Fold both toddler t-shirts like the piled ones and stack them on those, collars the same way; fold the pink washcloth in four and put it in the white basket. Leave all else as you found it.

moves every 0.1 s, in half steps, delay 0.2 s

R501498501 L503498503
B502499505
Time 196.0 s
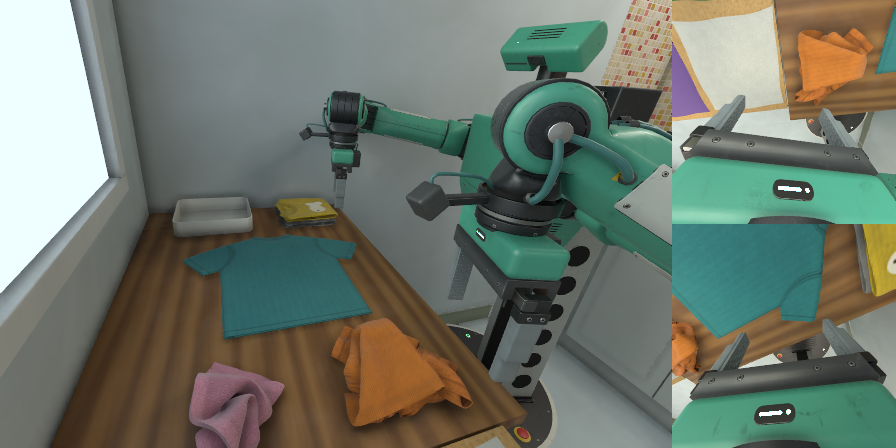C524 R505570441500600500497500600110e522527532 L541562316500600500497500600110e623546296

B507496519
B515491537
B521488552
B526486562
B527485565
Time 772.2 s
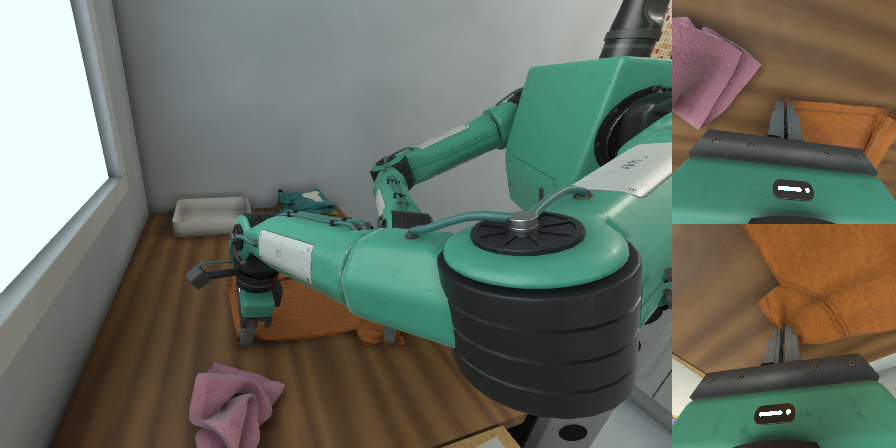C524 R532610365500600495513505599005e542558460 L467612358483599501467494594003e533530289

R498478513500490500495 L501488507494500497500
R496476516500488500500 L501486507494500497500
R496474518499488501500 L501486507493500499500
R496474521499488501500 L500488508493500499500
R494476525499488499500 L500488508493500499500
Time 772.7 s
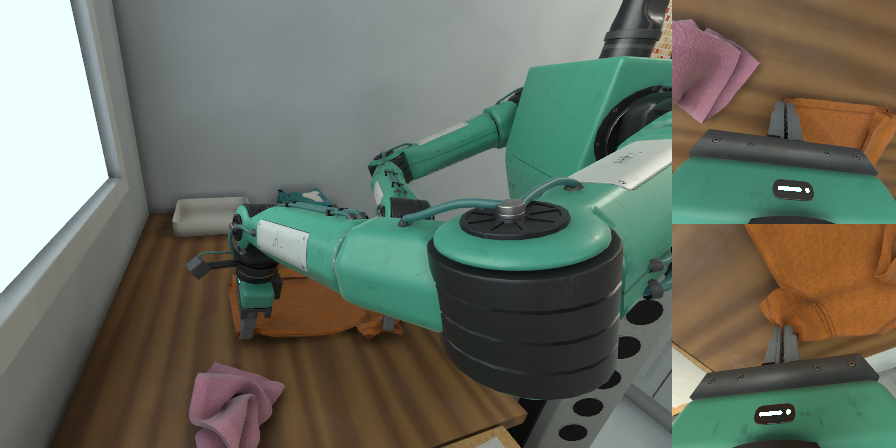C524 R531604369499600494504506600003e541555464 L466609359485599496467499594003e531528291

R493476527497484500500 L499488510493500499500
R490476530497482500500 L498488513492500497500
R490476535496480499500 L498488516490500496500
R487476541493476499500 L497488517490500496500
R484478547493474499500 L497490520489502497500
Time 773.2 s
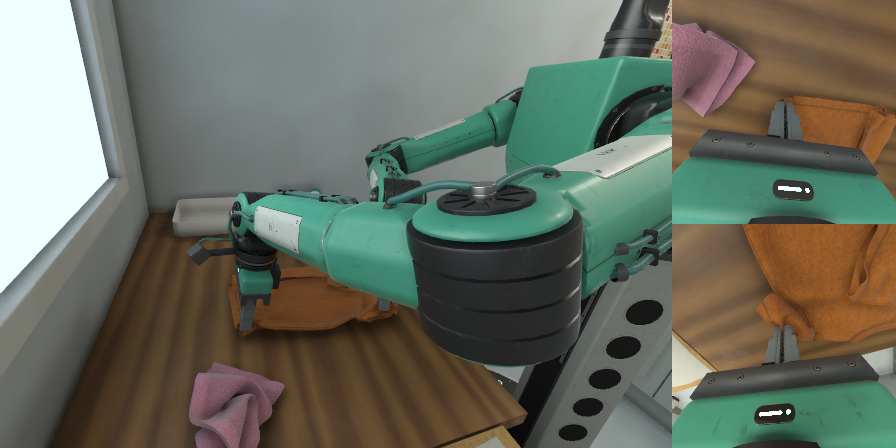C524 R529599375501600492490509599003e539551472 L465607362487599489466506594003e527527296

R483480551493474499500e497482557 L496490521487502496500
R483486551493474499500 L496492521487500496500
R483492551493474499500 L494494523489500497500
R483500551493474499500 L494498523489500497500
R481506552493474496500 L494500523487500496500
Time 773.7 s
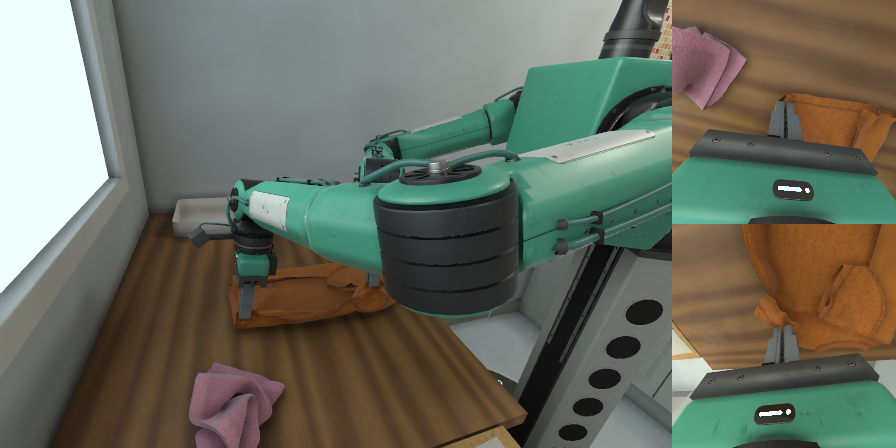C524 R523595389505599485465516592003e539548487 L463605367491597478468518593003e522527306

R481514552493474496500 L497504523487500496500
R483518548493474496500 L496506521490500496500
R486520542493474496500 L497506520492500497500e484504547
R488520537493476496500 L497506517492500497500e486502545
R490522532494478497500 L497506517492500497500
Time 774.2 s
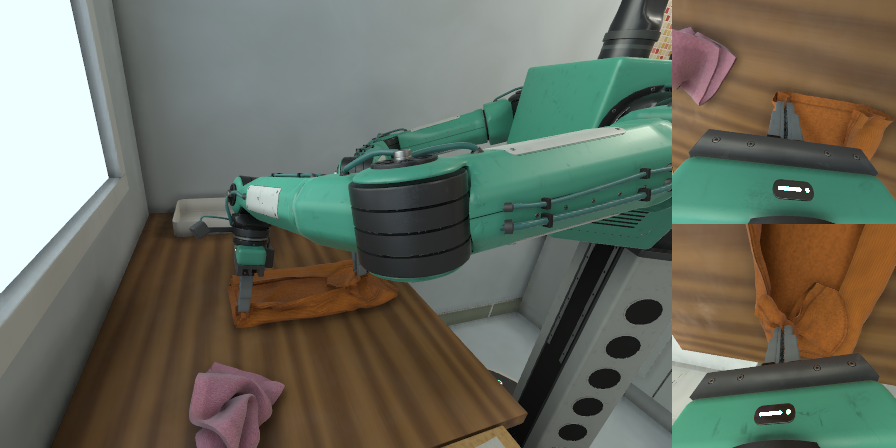C524 R519598400513597481447523582003e542549498 L462607372494595470468527591003e518527317

R491520528494482497500 L497506514493500499500
R493520524496484496500 L497504511494500500500
R494520520496484496500 L500504508
R497520514496486496500 L500504506496500499500
R497516511497490497500 L500506506
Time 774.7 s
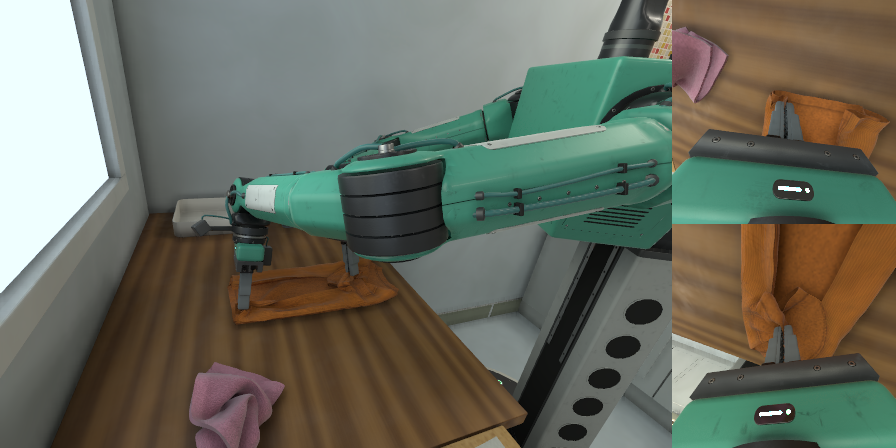C524 R516604407520596479435529570003e545551503 L461609376496593465469532589003e516528324

R499510507499494499500
hold
hold
hold
R500498503503500506500 L500496506504500501500
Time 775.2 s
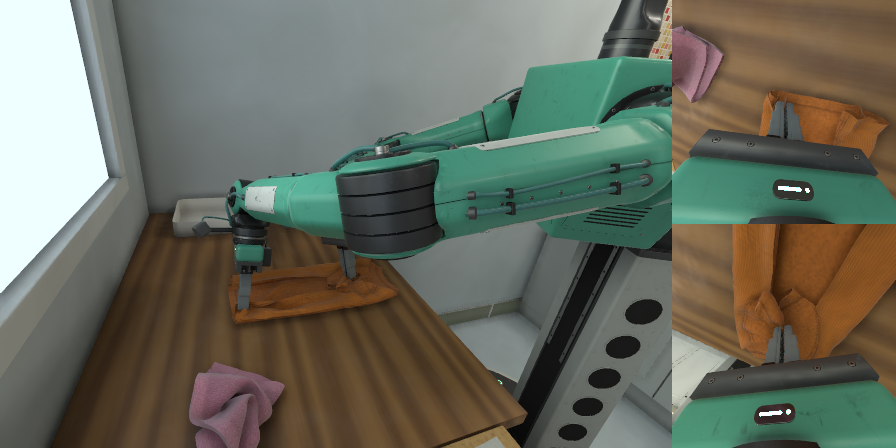C524 R515607409522595478432531567003e546552503 L460610376496593463469534589003e516529326

R500498506506500509500 L499496510508500503500
R500498506508500509500 L499498510510500504500
R499498504510500510510 L499498510513500504510
R500500503510500510504 L499498507514500506504
R500500503511500511500 L500498503517500506497
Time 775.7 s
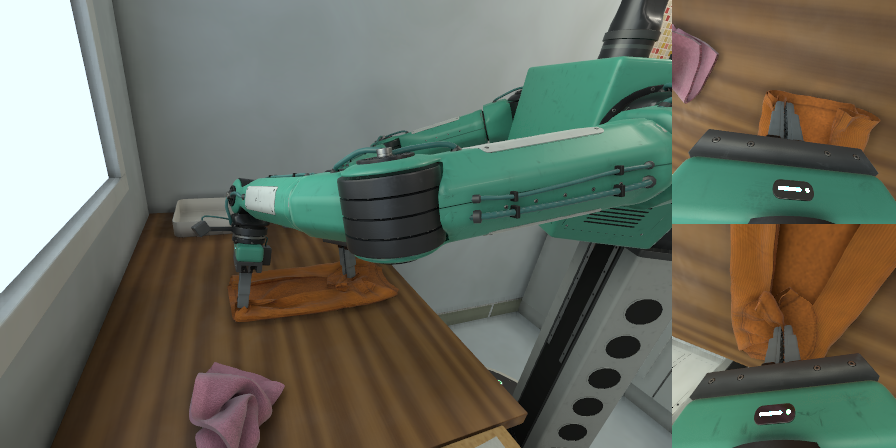C524 R515607410516597484431523568013e545551503 L460609378494595470468527591013e517529323

R500500503513500513500 L501498501518500507500
R501498501514502514511 L501498501521500507500
R503500503514502514500 L503500500521500507500
R501498504513502513504 L503498500521498507506
R499498504511502511500 L501498504518500507500
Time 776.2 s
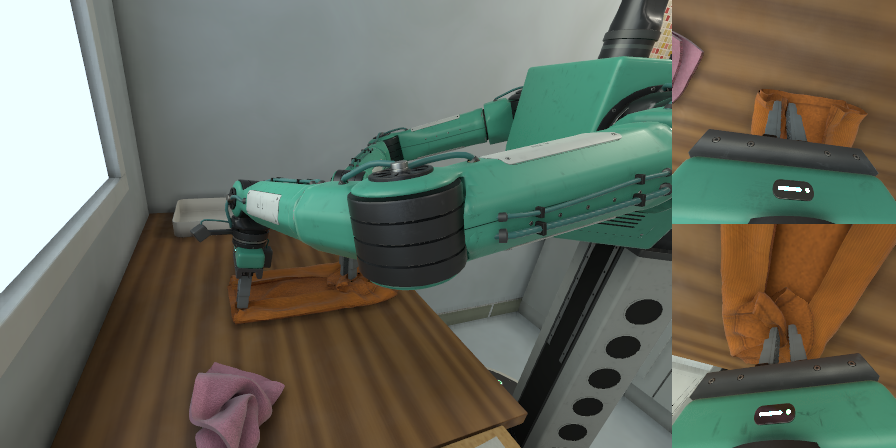C524 R514607410503600496430505571019e543548501 L460610379488599489467507594015e520531314

R499498504508500509500 L500498506514500506500e507500482
R497500508507500507500e493488496 L499498507510500504500
R496500513507502507500 L499498510510500504500
R494500514506502506500 L498498513510500504500
R494500517506500506500 L497498514508500503500
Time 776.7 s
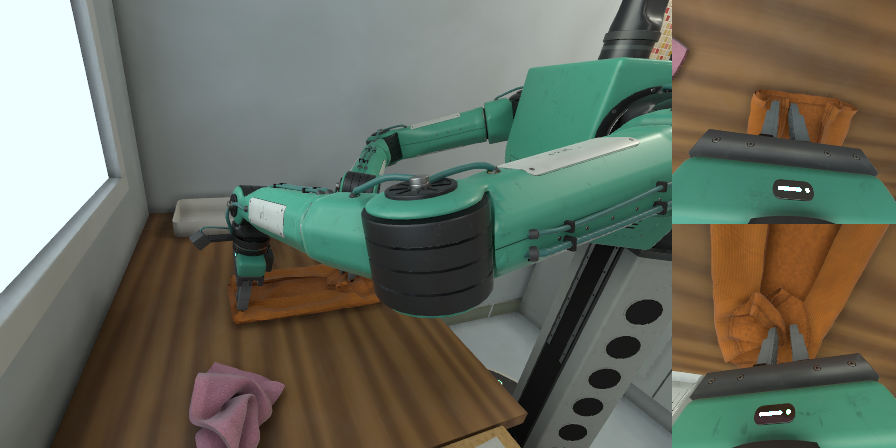C524 R513608412496600504431494572019e541545499 L459610380483599500467494594015e522531308

R493498518506500506500 L496498516508500503500
R493498518506502506500 L497498517508500503500
R493498518506502506500 L497498514508500503500
R491498517506500506500 L496498516508500503500
R493498516 L496496516
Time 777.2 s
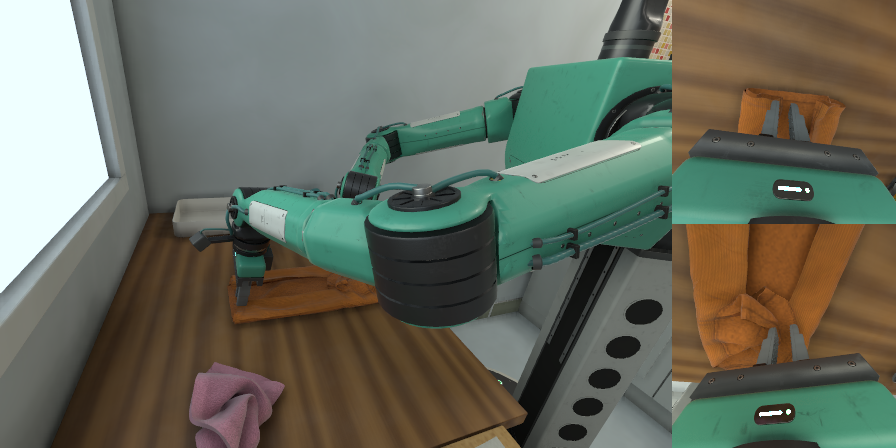C524 R511608416492599509432488572019e541544500 L458610384481598507467487594015e523533307

R493496516 L497496517
R496494516500498500500 L498494516499502501500
R497490514499496499500 L500490514497504500500
R498484513497494497500 L501484510496506499500
R499480510497492497500 L501478507494508497500
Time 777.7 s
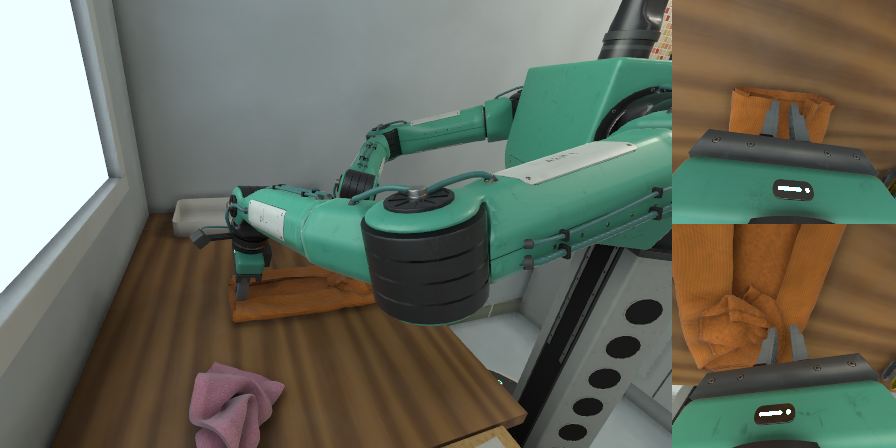C524 R509607420491599510431487571019e541543503 L456609387481598509468485594015e522533310

R500476511497490497500 L503474506493508499500
R500474511497490497500 L503472506493508499503
R500472514496488496500 L506472503494512500500
R503474514496484496505 L508472500494516500503
R503474517497480497500 L516472493494520500500
